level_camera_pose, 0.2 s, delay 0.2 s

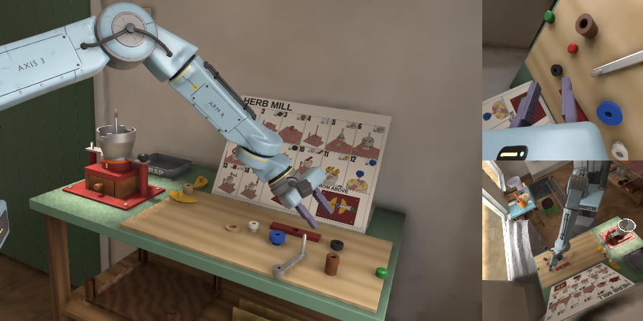R 178 353 735, 66 73 -20, -69 48 -54, 36. Base. Camera 429, 2 30 95, 100 -7 0
R544588434566573480431548446036 B500500500

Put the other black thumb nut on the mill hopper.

R550591435560576474446514417036
